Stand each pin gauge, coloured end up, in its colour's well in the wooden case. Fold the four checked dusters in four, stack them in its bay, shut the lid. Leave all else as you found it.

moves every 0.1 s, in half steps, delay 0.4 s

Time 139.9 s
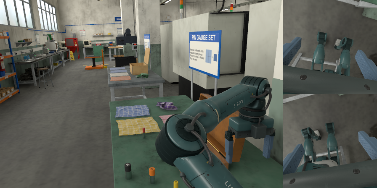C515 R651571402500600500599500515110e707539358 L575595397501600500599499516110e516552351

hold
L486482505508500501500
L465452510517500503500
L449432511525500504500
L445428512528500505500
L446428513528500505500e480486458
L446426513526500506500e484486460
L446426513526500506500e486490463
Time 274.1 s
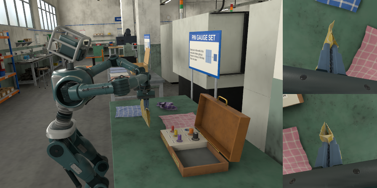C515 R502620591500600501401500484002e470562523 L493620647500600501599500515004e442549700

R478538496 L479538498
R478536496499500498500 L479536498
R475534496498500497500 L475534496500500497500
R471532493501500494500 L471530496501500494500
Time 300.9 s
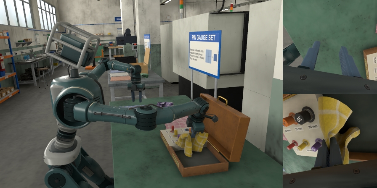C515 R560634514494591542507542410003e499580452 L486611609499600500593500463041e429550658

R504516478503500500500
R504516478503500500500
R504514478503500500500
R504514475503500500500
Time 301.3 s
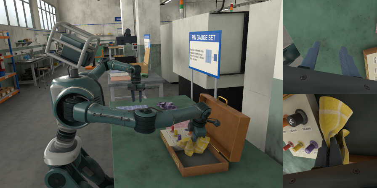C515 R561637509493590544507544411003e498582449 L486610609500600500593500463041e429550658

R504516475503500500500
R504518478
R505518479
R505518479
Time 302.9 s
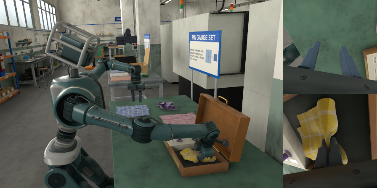C515 R564652490493588546507547412003e496591447 L486611609500600500593500463041e429550658

hold
hold
hold
L506506474502514496540
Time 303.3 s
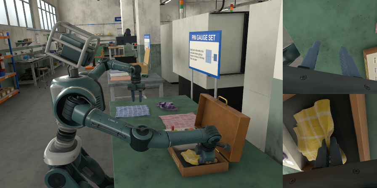C515 R563654487493588547506547412004e494598447 L486611609500600500593500463041e429550658

L509514447505528489540
L513518435505534487540
L511518436504536488540
L511516436504536488540e544478472
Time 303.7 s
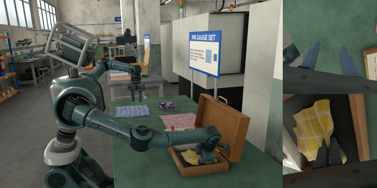C515 R563654487493588547506547412004e494598447 L486611607501600500592499460043e431550657

L513516435504534488540
L513516435504534488500
L513516435504534488500
L513516435505534487500
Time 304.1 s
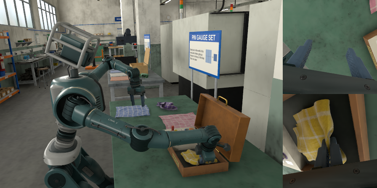C515 R563654487493588547506547412004e494598447 L488615593510599502578493438079e440546652

L512516433505534487500
L512516433504534488500e547488455
L513516435504534488500
L511516436504536488500
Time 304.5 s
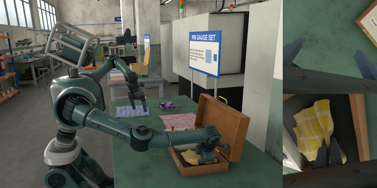C515 R563654487493588547506547412004e494598447 L491618579520598502559489420110e450543644

L512516433504536488500
L512516433504534488500
L512514433505534487500
L512516433505534487500e539500444
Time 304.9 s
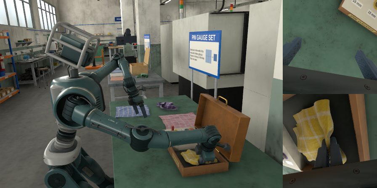C515 R563654487493588547506547412004e494598447 L493622565529596498536488407110e460541634

L512516433504534488500e534500444
L510516434505534489500
L511516432504534488500
L511516432504534488500
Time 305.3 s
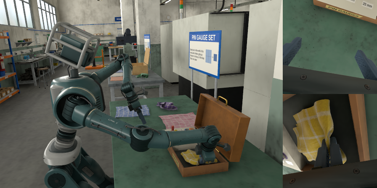C515 R563654487493588547506547412004e494598447 L495625551537593493510489401110e469542623

L511516432504534488500
L509514433505536487500
L509514433505536487500
L510516434504534488500
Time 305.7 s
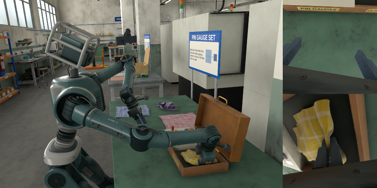C515 R563654487493588547506547412004e494598447 L497628537542590486484492402110e476544611

L510514437505532489500
L506510459503520493500
hold
hold
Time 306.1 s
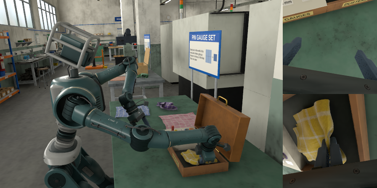C515 R563654487493588547506547412004e494598447 L498632522546586477459498409110e480547600

hold
R498486511492496499500 L500500500500500500500
R495470521483496497500
R494462523479496495500
